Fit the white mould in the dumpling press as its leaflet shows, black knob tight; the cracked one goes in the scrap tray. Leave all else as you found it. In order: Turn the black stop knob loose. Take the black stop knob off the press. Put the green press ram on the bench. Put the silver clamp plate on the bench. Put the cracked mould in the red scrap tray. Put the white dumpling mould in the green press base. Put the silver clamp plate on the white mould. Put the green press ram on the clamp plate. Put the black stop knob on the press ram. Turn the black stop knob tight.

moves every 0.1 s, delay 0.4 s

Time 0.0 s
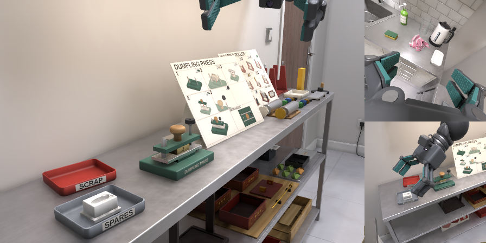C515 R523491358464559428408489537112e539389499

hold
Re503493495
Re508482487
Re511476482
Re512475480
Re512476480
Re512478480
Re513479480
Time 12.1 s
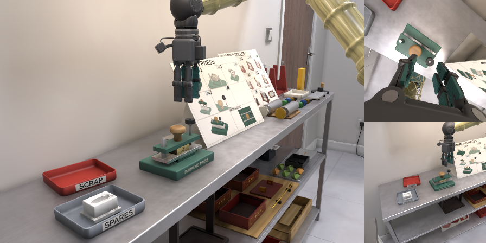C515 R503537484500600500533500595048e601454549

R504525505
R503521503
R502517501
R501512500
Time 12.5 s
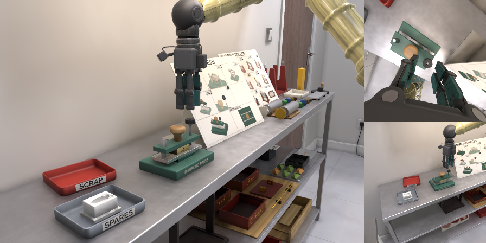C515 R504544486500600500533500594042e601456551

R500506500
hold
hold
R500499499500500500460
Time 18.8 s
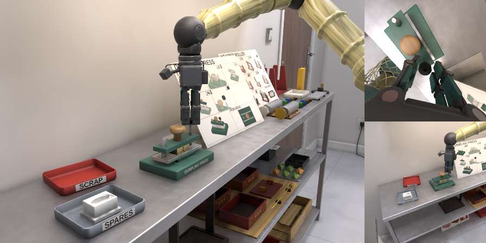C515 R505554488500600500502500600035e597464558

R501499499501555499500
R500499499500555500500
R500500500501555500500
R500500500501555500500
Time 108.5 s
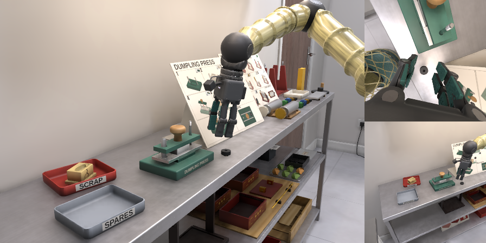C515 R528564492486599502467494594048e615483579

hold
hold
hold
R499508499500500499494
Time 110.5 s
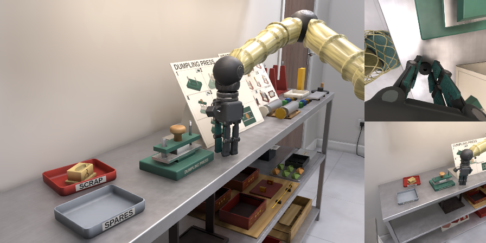C515 R532580496500600500453500588027e611492582

R500492499
R499482499501499500500
R495468499501496500500
R490459498500491499500
R483458497500484499500e495489493
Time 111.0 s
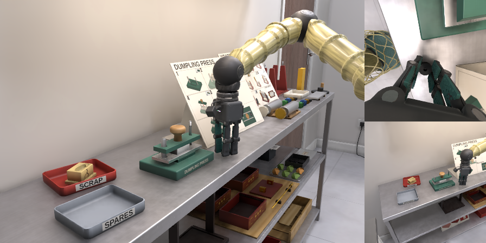C515 R532580496500600500453500588026e611493582

R476461496500478500500e487492491
R472464495500474500500
R471467495500474500500
R472471495500474500500
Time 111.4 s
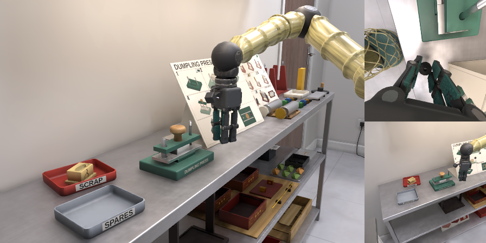C515 R530568496500600500447500585026e613488580

R472475496500474500500
R475482496500476500500
R478489497500480501500
R485501497500486501500
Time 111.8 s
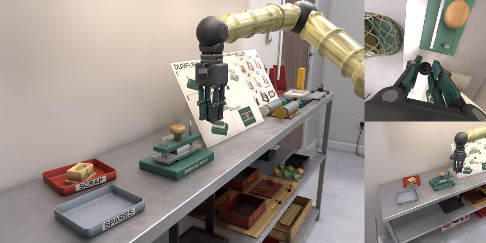C515 R519552494500600500420500561026e606484576

R492510499500492500500
R496513499500496500500
R499512499
R501508499
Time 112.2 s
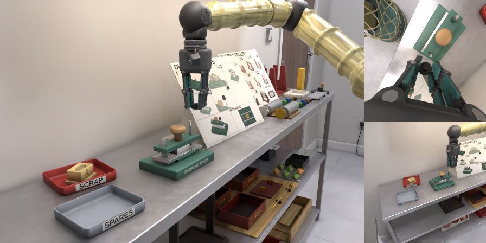C515 R509544492501600500405501532026e598483572

hold
hold
hold
R499500495
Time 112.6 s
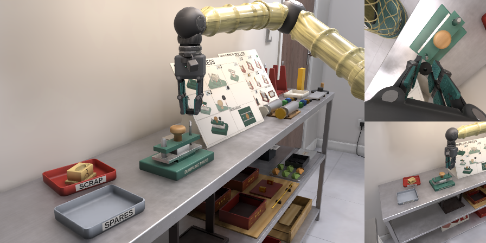C515 R506548492501600500402501521026e595485571

R498501491
R498501490
R498501491
R499501495
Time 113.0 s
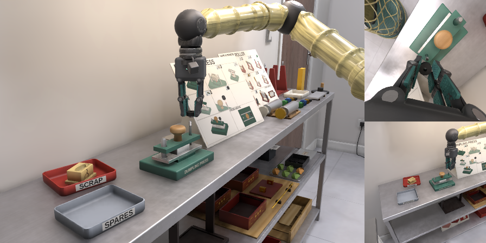C515 R506549492500600500402500521026e595485572

R500502498
R500503499
R500505500
R500506500
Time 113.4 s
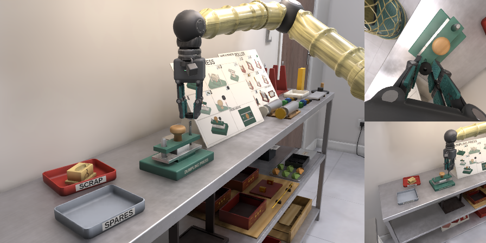C515 R505550488500600500402500521026e593484570

R500506499
hold
R500501500
hold
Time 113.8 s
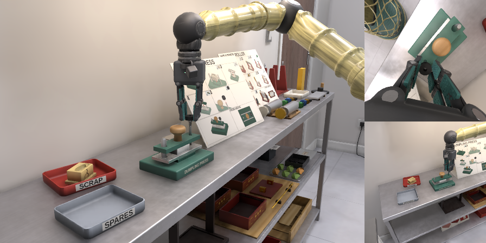C515 R505551488500600500402500521026e592484570

hold
R500501500500522500500
R500501500500543500500
R500501500501551500500e504486493
R500501500501552500500
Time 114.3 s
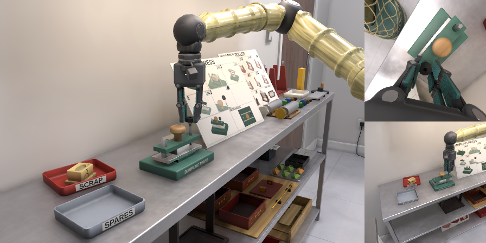C515 R505552488500600500402500521026e592485570

R500501500501551500500
R500501500501551500500
R500501500501551500500
R500501500501551499500
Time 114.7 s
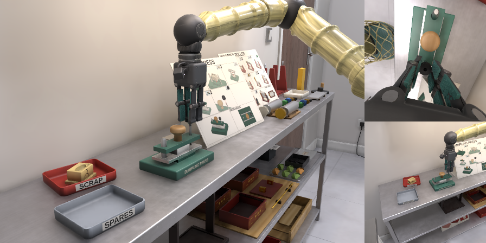C515 R505552488500600500432500573026e594480568

R500501500501551499500
R500501500501551500500
R500501500501551500500
R500501500501551499500
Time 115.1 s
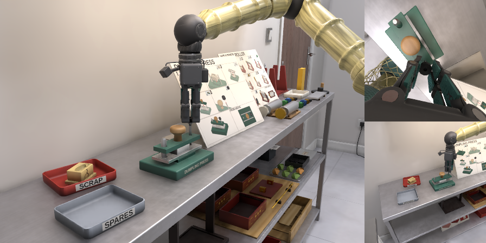C515 R505552488500600500503500600026e596472563

R500501500501551499500e504477480
R500501500501551499500
R500501500501551499500
R500501500501551499500
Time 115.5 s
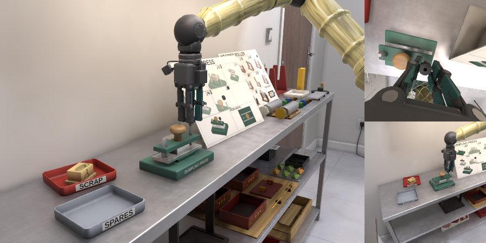C515 R505553488500600499572501570025e599463556

R500501500501551499500
R500501500501548499500
R500501500501530499500
hold
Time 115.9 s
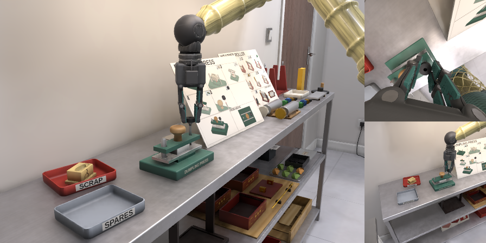C515 R505553488500600499600500500025e601452547

hold
hold
R500501500501500499510
hold
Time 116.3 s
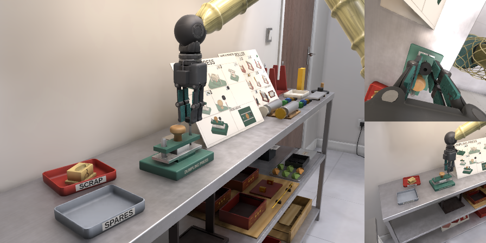C515 R505553487500600500584500446025e603443535

R500500499500499500500
R500499499
R500499500500487500500
R500500500500465500500
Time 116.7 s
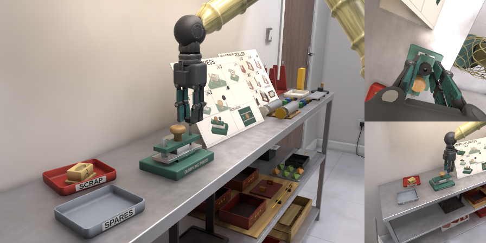C515 R505553488500600500584500446036e603442534

R500501500500450500500
R500500500500446500500
R500500499499446500500
R500500499499445500500
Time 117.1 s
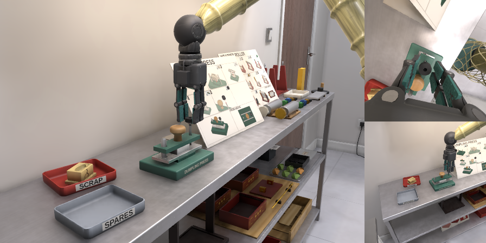C515 R505553487500600500591500460036e602443536

R500501500500445500500
R500500500500445500500
R500500499499445500500
R500500499499445500500
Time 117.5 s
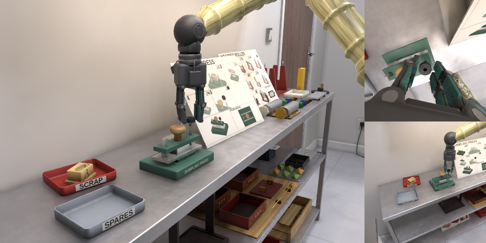C515 R505553487500600500592500539036e600455549

R500501500500446500500
R500500499500446500500
R500500499500446500500
R500500500499447500500e494523513
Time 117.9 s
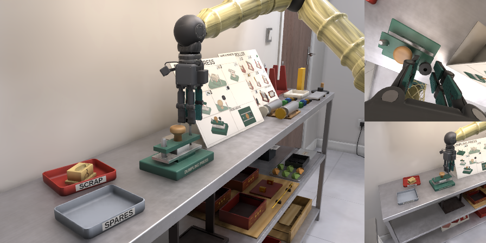C515 R505553488500600500532500595036e597466559

R500500500499447500500
R500500500500447500500
R500500499500448500500
R500500498500448500500
